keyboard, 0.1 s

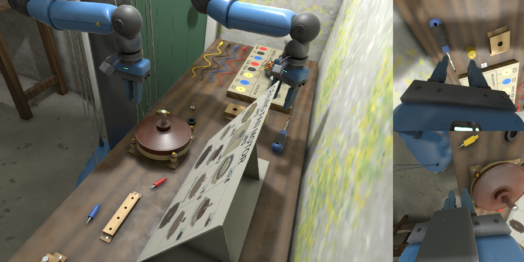R -150 483 698, 1 100 0, 94 0 -35, 18. L 294 472 714, -1 100 0, -59 -1 81, 47. Base. Camera 1395, 5 65 76, 100 -8 0

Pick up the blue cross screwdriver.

L> d9 f6 s6 q7 z5
